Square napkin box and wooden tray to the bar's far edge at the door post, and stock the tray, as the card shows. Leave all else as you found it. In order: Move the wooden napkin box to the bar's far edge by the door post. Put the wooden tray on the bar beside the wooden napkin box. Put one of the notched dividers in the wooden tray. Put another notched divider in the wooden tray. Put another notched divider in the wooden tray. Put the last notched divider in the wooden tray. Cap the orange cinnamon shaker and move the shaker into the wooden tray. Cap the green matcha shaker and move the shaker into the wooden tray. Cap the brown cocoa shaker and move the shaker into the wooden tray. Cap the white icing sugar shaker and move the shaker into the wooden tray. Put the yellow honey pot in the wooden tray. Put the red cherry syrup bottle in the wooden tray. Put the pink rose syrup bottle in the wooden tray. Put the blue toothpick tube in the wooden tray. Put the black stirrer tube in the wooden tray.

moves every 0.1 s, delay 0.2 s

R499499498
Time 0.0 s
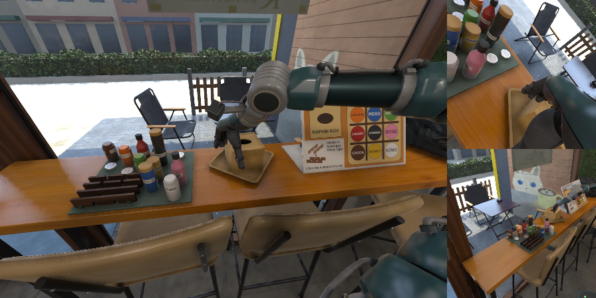C533 R502560347501600500446500584096t515488623i521606624m504606625r487607622l472604602e591510293 E468533

hold
R500500499i501500500r500489501l500498501
R500500499i502500500m501500500r500458494l502476507
Ri502500500m502500500r502437467l506446496
Rm502500500r503449447l507439468
Rr502477457l505461455
Rl501489465
Rr500500496l500500486
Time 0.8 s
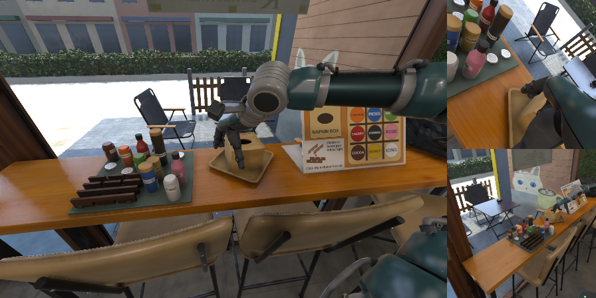C533 R502560347501600500446500584096t515488623i523605624m506606625r489543591l477550598e591510293 E468533

Rr500500498l500502495
R500498499r500500498l500501497
R500495498r500500498e502498500
R499490498r500500498l501500498e502492500
R499485498r500500498e501487501
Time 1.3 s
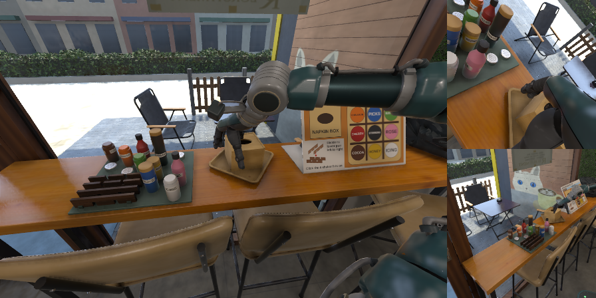C533 R502560347501600500446500584096t515488623i523606624m506606625r490540569l478539561e591510293 E468533

R499481499e501483501
R500477499r500501499e502480500
R500473499e501478499
R500472498e501479499
R499475498e501480500
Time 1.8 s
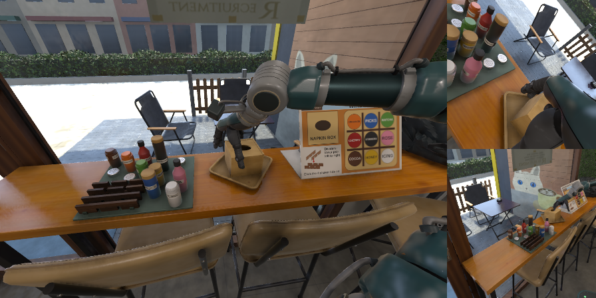C533 R502560347501600500446500584096t515488623i523606624m506606625r490540567l479539559e591509293 E468533

R499476498e501481500
R499478499e501482500
R499479499e502483500
R499481498e502483501
R500481498e502482501
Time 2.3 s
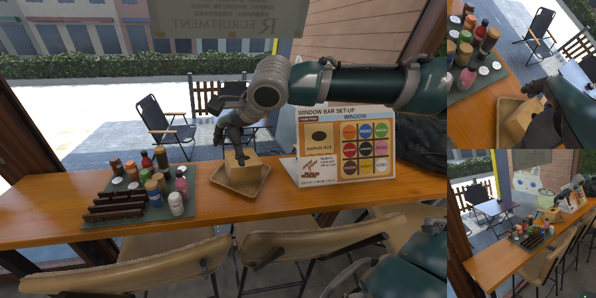C533 R502558347501600500446500584096t515488623i523606624m506606625r490540567l479539559e591509293 E468533

R500479498e502481500
R500478498e502481500
R499477498e502481500
R499478499e502481501
R499477499e501480501
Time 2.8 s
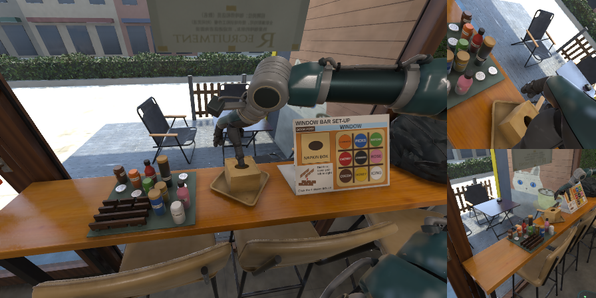C533 R502559347501600500446500584096t515488623i523606624m506606625r490540567l479539559e591509293 E468533

R500477498e502480500
R500477498e502480500
R499477498e502480500
R499477499e501481501
R499479498e502482500
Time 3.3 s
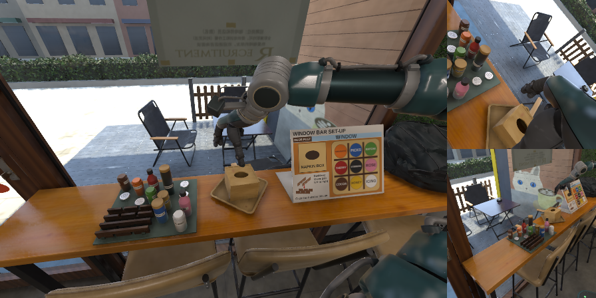C533 R502559347501600500446500584096t515488623i523606624m506606625r490540567l479539559e591509293 E468533

R500480498e502483500
R500481498e502483500
R499479498e502482501
R499478498e502481501
R499478498e502480501
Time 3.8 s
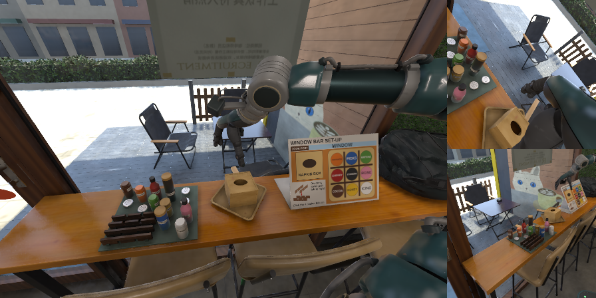C533 R502559347501600500446500584096t515488623i523606624m506606625r490540567l479539559e591509293 E468533

R500481498e502481501
R500485498e502484501
R499490499e502491501
R499495499e502498501
hold
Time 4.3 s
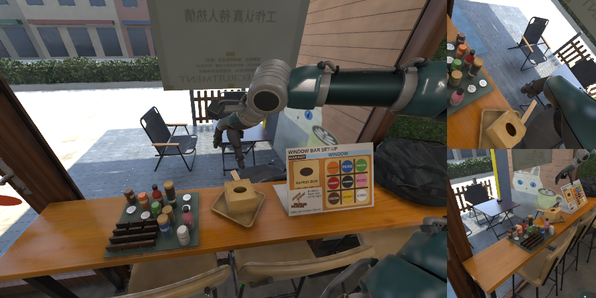C533 R502560347501600500446500584096t515488623i523606624m506606625r490540567l479539559e591509293 E468533

hold
hold
E502505
E511524
E522550
E529567
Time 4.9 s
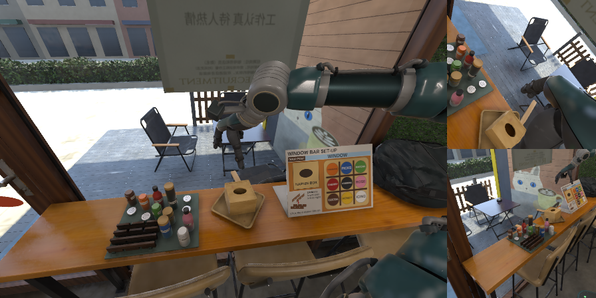C533 R502561347501600500446500584096t515488623i523606624m506606625r490540567l479539559e591510293 E468533

E527563
hold
hold
hold
hold
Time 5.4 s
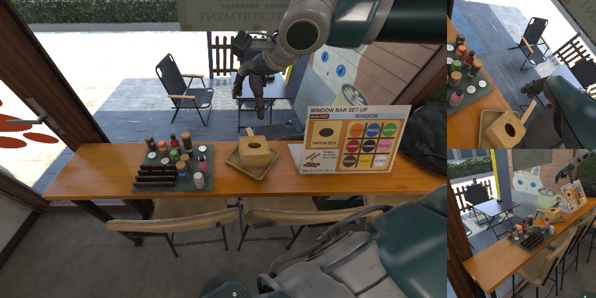C549 R516555350501600500456500590096t515488623i523606624m506606625r490540567l479539559e598504286 E475549

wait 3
R500499498
R502499500
R508500503
R515501508500499500500e510513497
R523503512500498501500e513517495
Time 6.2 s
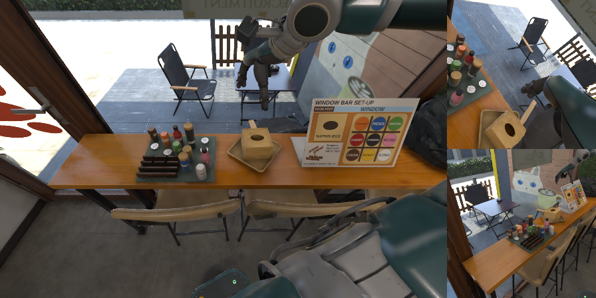C550 R517555350501600500457500590096t515488623i523606624m506606625r490540567l479539559e599504285 E475550

R529505514499497501500e516523495
R533510516499496501500e517529497
R536516518499494501500e517534498
R536523519499492501500e516538500
R534530518498489501500e514542503
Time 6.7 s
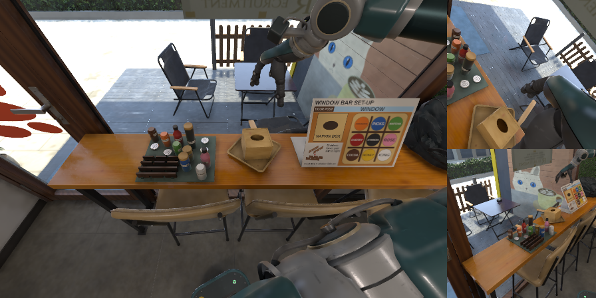C550 R530557357499600499453501589096t515488623i523606624m506606625r490540567l479539559e605514284 E475550

R529537517498486501500e510545508
R522543517499484501500e506546511
R513548516500481500500e501545515
R504551515501479500500e497542519
R494551514501477500500e492541523
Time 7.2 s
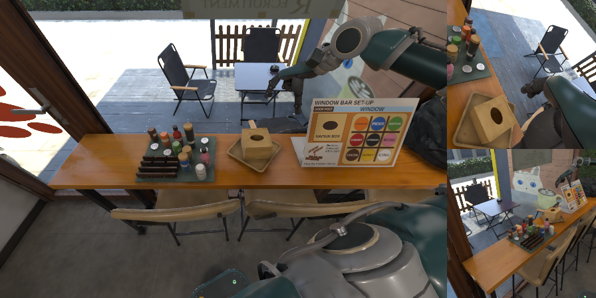C550 R546574367496600495436502577096t515488623i523606624m506606625r490540567l479539559e611535286 E475550

R486549513503475500500e487537526
R480547512504474499500e483531527
R475542511505475499500e481524526
R473536509506476499500e479519527
R473531508506477499500e479515524
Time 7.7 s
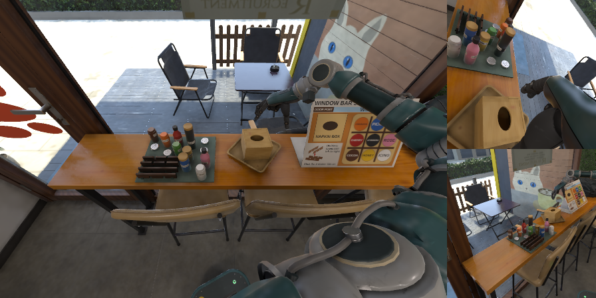C550 R543600376498600497410499543096t515488623i523606624m506606625r490540567l479539559e605556298 E475550

R475524507507479498500e479511523
R477518506506482498500e481508519
R481514504505485498500e484505515
R486509503504489499500e488503511
R491505501503493499500e491501509
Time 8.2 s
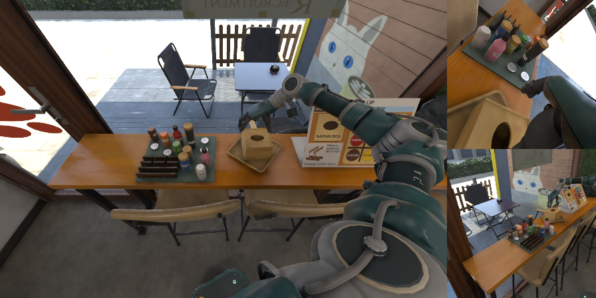C550 R530615381500600506400499505096t515488623i523606624m506606625r490540567l479539559e595562310 E475550

R496502500502496500500
hold
R500499498500500500500
R499499498
hold
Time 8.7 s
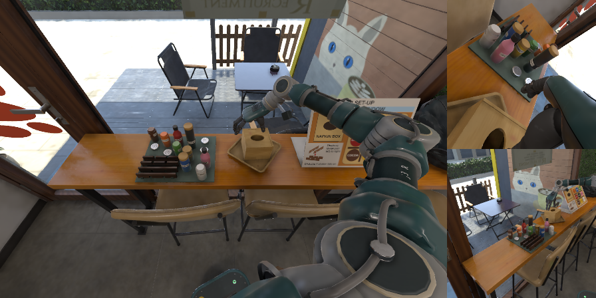C550 R526618383499599511400500493096t515488623i523606624m506606625r490540567l479539559e591563313 E475550

R498505499t500505501i500491501m500494500
R497514499t500511501i500486501m500489500
R497524499t500511501i501486500m500488500
R498529499t500512500i501489500m500488500
R499529499t500512500i500488500m500488500
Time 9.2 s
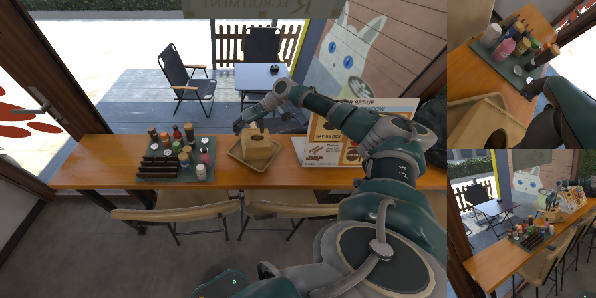C550 R525621383500599510400500493091t515493624i523597626m506601625r490540567l479539559e591564313 E475550

R499523499t500512500i500487500m500488500
R499515498t500513500i500489500m500488500
R499507498t500511500i500495500m500490500
R500501498t500503500i500498500m500495500
Rt500502500m500497500
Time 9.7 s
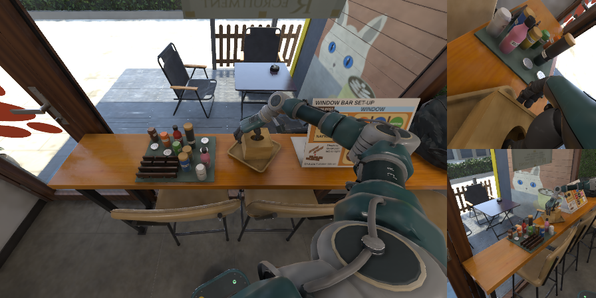C550 R525634383499599510400500493053t515512624i524577625m506581625r490540567l479539559e588569314 E475550

Rt500502500i500497500r500500499
Rt501511498i499493499m500494498r500500497l500500498
Rt500501500i500499500m500499500r500500499l500499500
R499498497t500499500i500502500l500500501
Rr500500501
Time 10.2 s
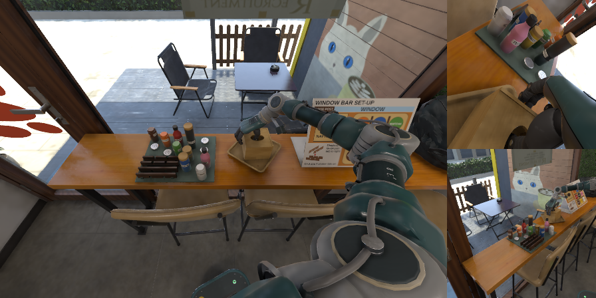C550 R525634383499599510400500493038t515520624i524572625m506574625r490540566l479539559e588569314 E475550

Ri500502500m500501500
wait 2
Rt500505500i500495500m500494500
Rt500508500i500490500m500490500
Rt500504500i500496500m500495500
Rt500503500i500495500m500495500
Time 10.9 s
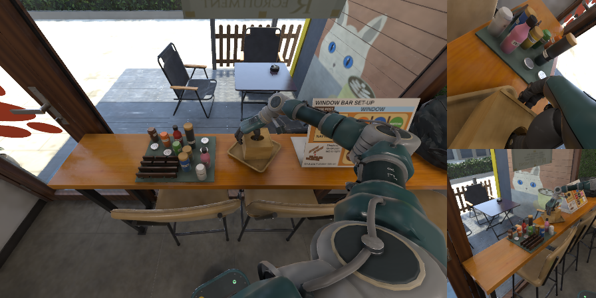C550 R525634383500599510400500493040t515519624i524574625m506574625r490540566l479539560e589569314 E475550

Rt500503500i500497500m500501500
hold
Rt500499500i500499500m500499500
Rt501509498i499495499m500493498r500500499l500500498
Rt501514496i499492498m500491497r500500497
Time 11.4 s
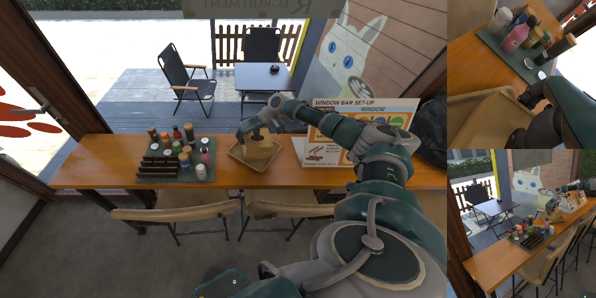C550 R525634383499599510400500493026t515526624i524566626m506568625r490540566l479539560e589569314 E475550

Ri499493498l501500497
R499492499i499493498m500494498r500500497
R499481499t500510497i499492497m500493497r500500497l501501497
R499467499t500511497i499491497m500492497
R499455498t500510497i499492497m499493497r500500497l500500498
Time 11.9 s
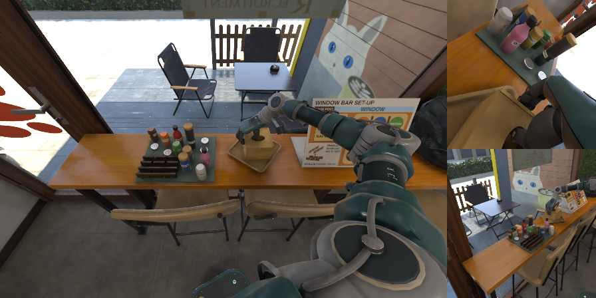C550 R525634383499599510400500493017t516532622i523564625m506564624r490540563l479539557e589569314 E475550

R499448498t500511497m499493497r500501497l500500498e504482501
R499444499t501512497i499491497m499492497l500500498
R499445499t501513496i499490497m500490496r500501498l500501498
R499448498t501512497r500501498l500501498
R499455498t500510498m500491497
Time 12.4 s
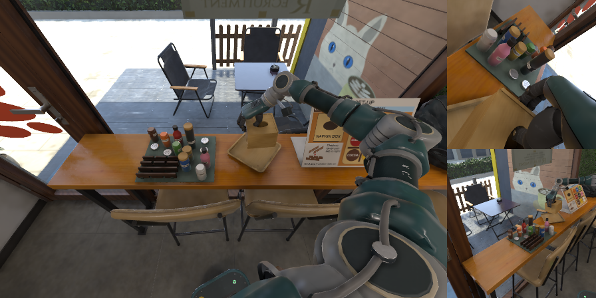C550 R525611383499599511400500493014t515534622i523563625m506563624r490541559l479540553e591561313 E475550

R499467498t500508498i499492497m500492497l500501499
R499480499t500506499i499494498m499493497r499501499
R499491499t500504499i499496499m499496498
Rt500502500i499497499r500501499
Rt500502500
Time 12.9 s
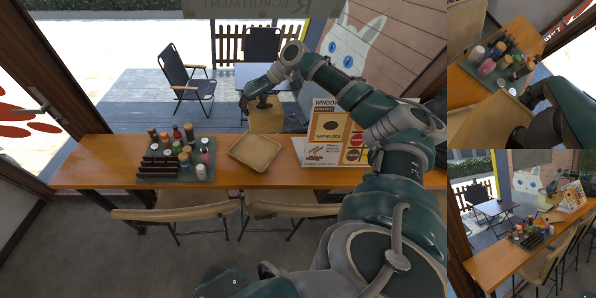C550 R525592382499599510400500493015t515533623i524563625m507563625r490542556l478542551e591557314 E475550

Rt500502500m500497499
B501502500
Rm500498499 B504507499
Ri500497500 B508515498
Rt500503499i500498500 B513523497
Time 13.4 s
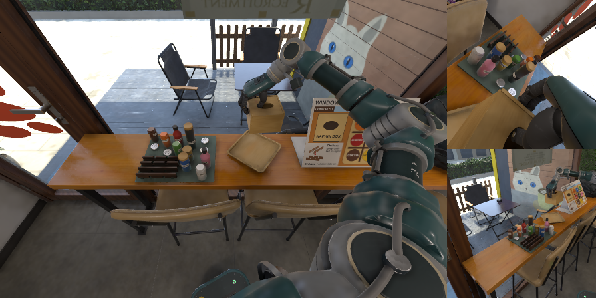C550 R525592382499599510400500493018t515530624i523563625m506563625r490543556l478542551e591557314 E475550

R496498498r499500501 B518531497
Rt499502499 B522539496
Rm500498499r500500501l501499501 B525545496
Rt499504499i500497499 B528550495
Rt500507499i500496499m500497499 B531555494
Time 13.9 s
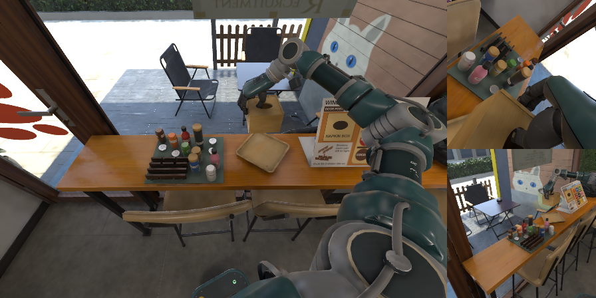C550 R524591382499599510400500493019t515529624i524563625m506563625r490542556l478542551e590557315 E475550

R501499498500500499500t500509498m500496499r500501499l500501499 B533559493
Rt501509498i499496499 B535561493
Rt500507498 B536563493
Rt500504499 B536564493
Rt500502500i500496499m500497499 B536564493
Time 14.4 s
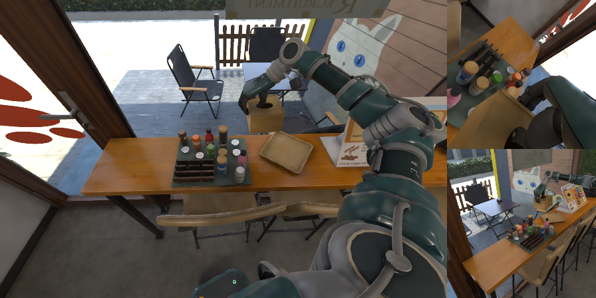C550 R525591382500599510400501493017t515531623i524563625m506563625r490543556l478542551e590557315 E475550

Rt500501500i500497499 B535562493
B534560493
Ri499498499m500498499l500499501 B532556494
Rt500502500i500499500r500499501 B529552495
Rm500499500r500499502 B526546495
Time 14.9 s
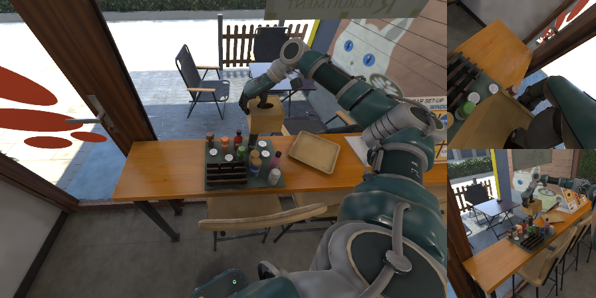C550 R525591382500599510400501493019t515529624i524563625m506563625r490543556l478542551e591557314 E475550

Rt500504499i500498499m500498499l501500501 B523540495
R500498498m500498499 B519533496
Rt500503499i499498499m500499499 B515526497
Rt499504499m500498499 B510519498
Rt500508498i499495499m500496498 B506511499
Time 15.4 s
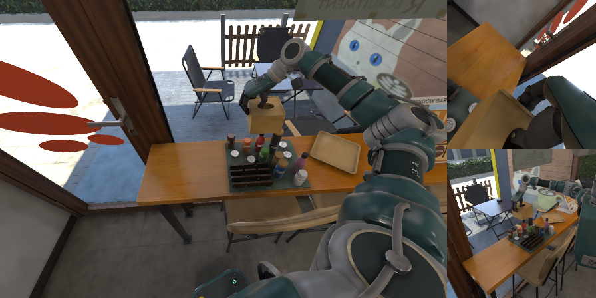C550 R526591382500599510400501493020t515529624i524564625m506563625r490542558l478541552e592557314 E475550

Rt500513497i499493499m500494498r500500499l500500499
Ri499493498r500501498
Ri499492498m500493498
Rt500506499i500494499
Rt500504499i500495499m499495498l500501499
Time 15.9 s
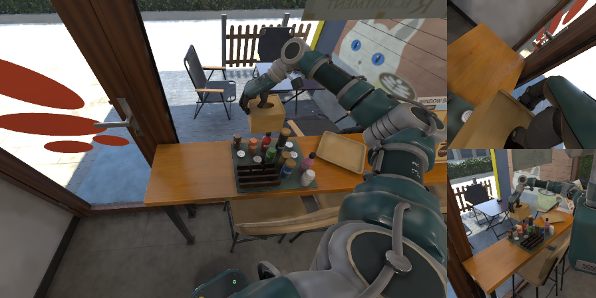C550 R526591382500599510400501493016t515532623i523563625m506563625r490543557l478541552e592557314 E475550

Rt500501500i500497499m499496499
Rt501500500m500497499
Rt501500500i500498499m500498499r500499501l501499501
Rt500501500i500499499m500499499r500499502l501499503
Rt499501500r500499504l501498503
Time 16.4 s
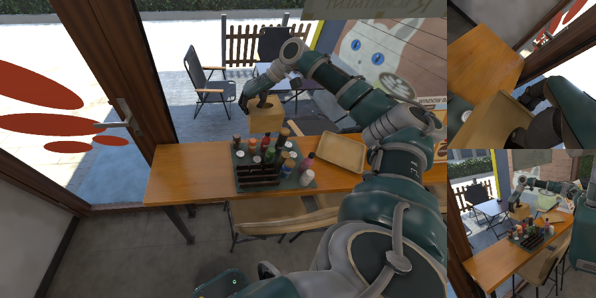C550 R525591382500599510400501493019t515529624i524563625m506563625r490543556l478542551e591557315 E475550

R498498498t499503500i499499500r500499503l500499503
R492491498t500507499i499497500m500498500
R484484497500499500500t500509498m500497499r499500499l500501499
R468487496500498501500t500507498r499501498
R453497495t500503499i500497499m500497499
